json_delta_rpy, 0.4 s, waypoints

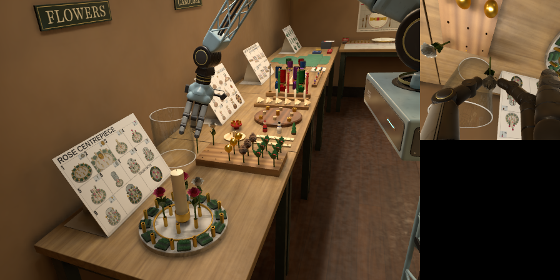R 744 -389 207, 25 1 -97, -3 100 0, 30, tips 0 -28 176, 30 111 168, 0 25 178, -30 113 167. Camera 377 817 692, 23 -88 -41, -97 -22 -7

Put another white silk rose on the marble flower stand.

{"arm": {"position": {"x": 27.3, "y": 95.4, "z": 33.6}, "rotation": {"roll": -0.2, "pitch": 2.1, "yaw": -14.8}, "grip": 0.10, "thumb": {"thumb_x": 0.0, "thumb_y": 2.8, "thumb_z": -1.0}, "index": {"index_x": 0.0, "index_y": 3.7, "index_z": -3.0}, "middle": {"middle_x": 0.0, "middle_y": -4.4, "middle_z": -1.1}, "ring": {"ring_x": 0.0, "ring_y": 1.7, "ring_z": -0.9}}}
